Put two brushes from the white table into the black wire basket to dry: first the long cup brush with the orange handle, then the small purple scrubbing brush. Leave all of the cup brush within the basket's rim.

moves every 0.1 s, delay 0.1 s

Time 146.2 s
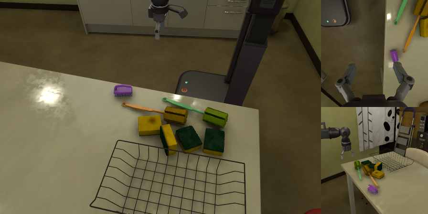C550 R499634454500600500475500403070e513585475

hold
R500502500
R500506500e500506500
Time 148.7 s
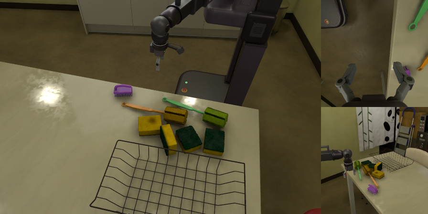C550 R500675454500600500475500403070e513626475

R493500473500502500500
R489501459500503500500
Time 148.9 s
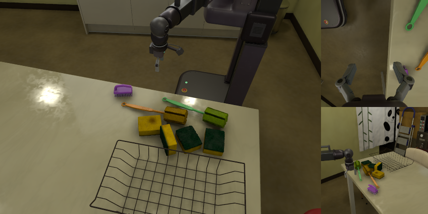C550 R497675446500600500473500404060e511626469

R487500451500503500500
R486500447500503500500
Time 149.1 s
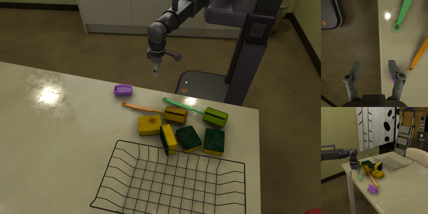C550 R495675438500600500472500404050e508626459

R486500446500504500500
R486500446499504500500
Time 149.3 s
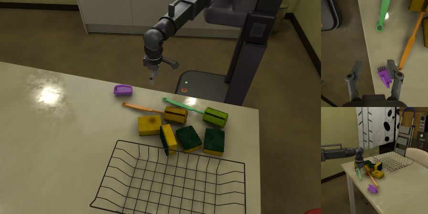C550 R492675426500600501469501405050e504626447

R486500449499504500500
R489499458500503500500
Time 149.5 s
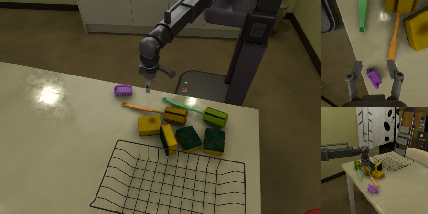C550 R488675414500600500466500406050e500626436

R492500469500502500500
R496500484
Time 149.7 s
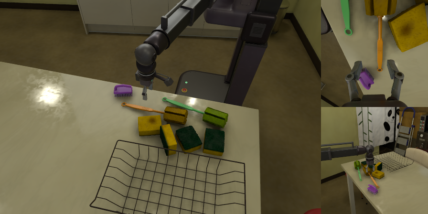C550 R486675407500600501464500407050e498626429

R498500495
hold
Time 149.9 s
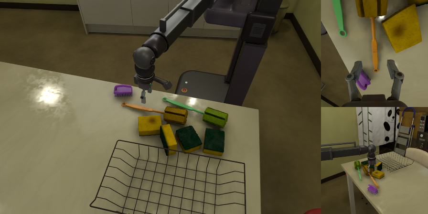C550 R486675405500600500464500407050e498626427

R500499501
hold
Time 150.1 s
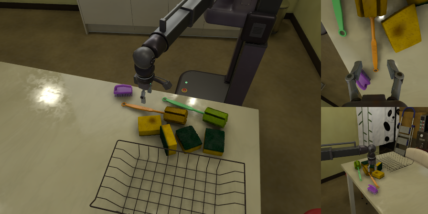C550 R486675406500600500464500407050e498626427

hold
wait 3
R500502501
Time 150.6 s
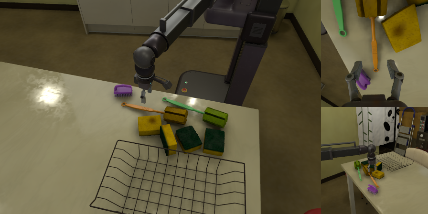C550 R486675406500600500464500407050e498626428

R500508501e500508501
R499516500e500516500
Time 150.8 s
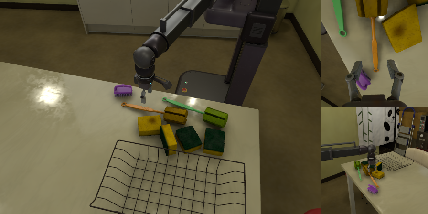C550 R486676406500600500464500407050e498627428

R499523499e500520500
R500527500e500522500
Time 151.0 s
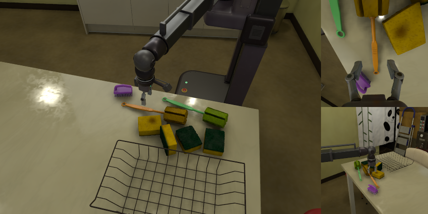C550 R486681406500600500464500407050e497632428

R500528500e500522501
R500527500e500521500
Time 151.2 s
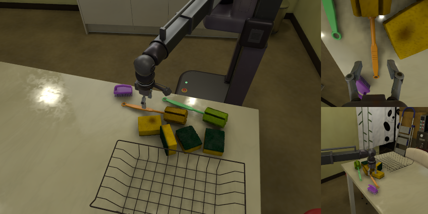C550 R486686406500600500464500407050e497637428

R500528500e500521500
R500527500e500521501
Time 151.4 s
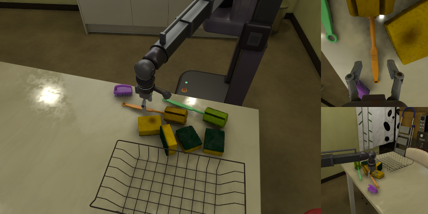C550 R486691406500600500464500407050e497642428

R500522500e500521500
R500514500e500514501
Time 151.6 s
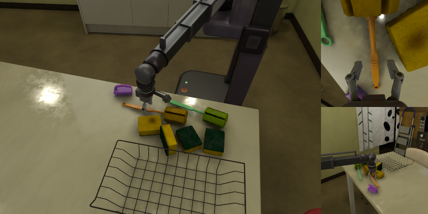C550 R486696406500600500464500407050e498647428

hold
R500498501
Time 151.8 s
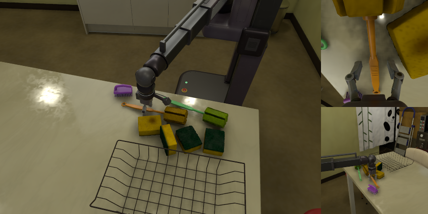C550 R486697406500600500464500407050e498648428

hold
hold
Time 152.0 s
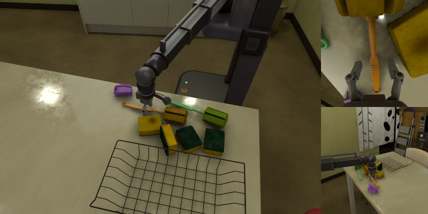C550 R486697406500600500464500407050e498648428

R500500500500500500460
R500500500500500500460
R500500500500500500460
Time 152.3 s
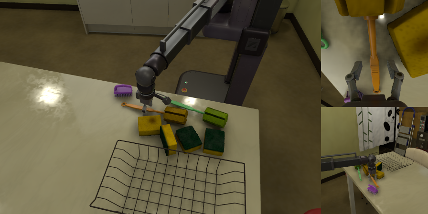C550 R486697406500600500464500407049e498648428

R500500500500500500460
R500500500500500500464
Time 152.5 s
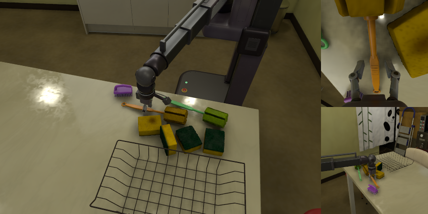C550 R486697406500600500464500407029e498648428

hold
hold
